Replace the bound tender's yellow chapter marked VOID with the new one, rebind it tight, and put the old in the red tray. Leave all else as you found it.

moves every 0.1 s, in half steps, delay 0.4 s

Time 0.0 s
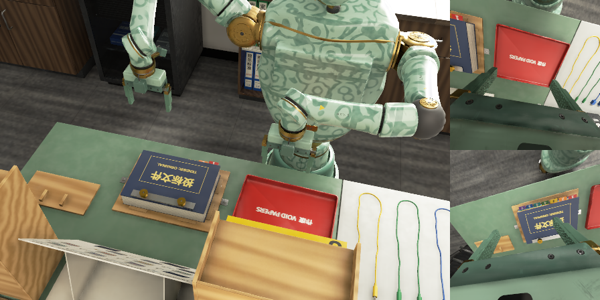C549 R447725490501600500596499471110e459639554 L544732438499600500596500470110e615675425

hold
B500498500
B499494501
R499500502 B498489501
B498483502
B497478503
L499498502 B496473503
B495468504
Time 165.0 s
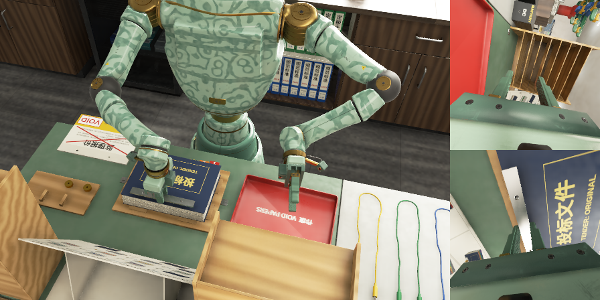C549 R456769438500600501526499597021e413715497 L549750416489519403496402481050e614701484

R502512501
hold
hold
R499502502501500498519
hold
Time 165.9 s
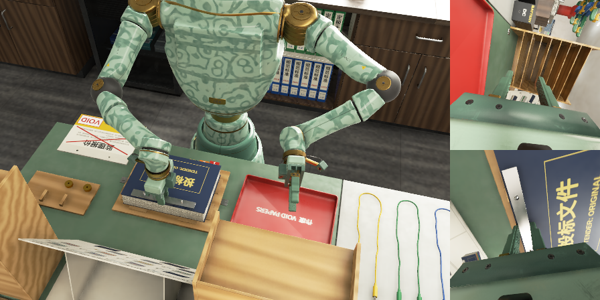C549 R456771438501600501526499597040e414716497 L549750416489519402496402481050e614701484

R468440510499512502504
R432442521499520502500
R402462532500524500500
R384482536500526500500
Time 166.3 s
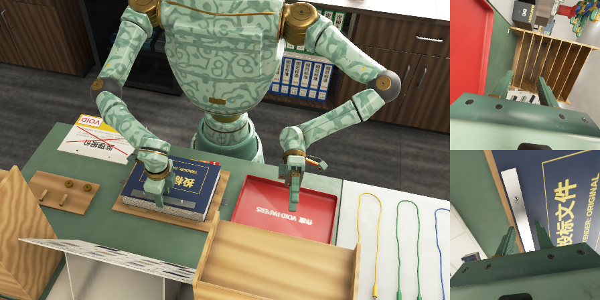C549 R455769439500600501527499596040e412715497 L549751416489519403496402481050e614701484

R380494538500524500500
R379498540502524501500
R382500539502522501500
R383506538500522500500
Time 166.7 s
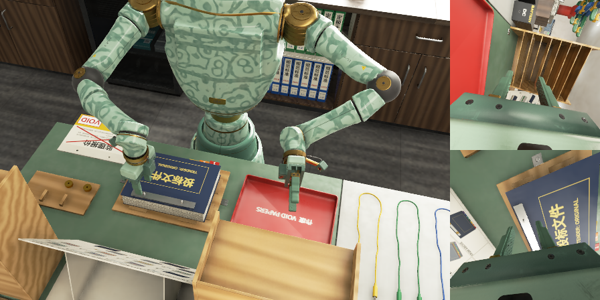C549 R436760444500600500543500590044e396710505 L548750416489519403496402481050e614701484

R387520538500522500500
R404550533502522501500
R426574524502520501500
R459552514
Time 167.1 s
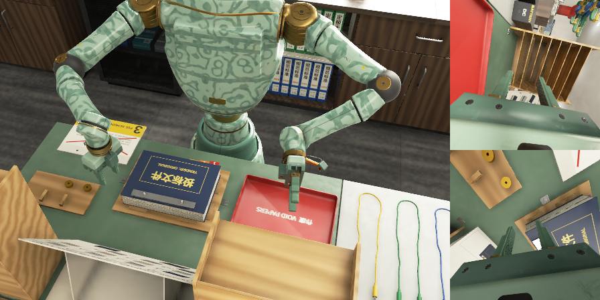C549 R410761452500600500558500581044e381708519 L549750416489519403496402481050e614701484

R486516506
R500500500
hold
R500504500500500500496
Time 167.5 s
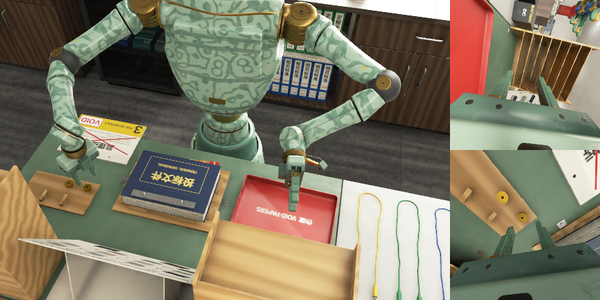C549 R393773458500600501568499573044e377712528 L548751416489519403496402481050e614701484

R499528497
R499550497
R501552498498500499500
R502538501
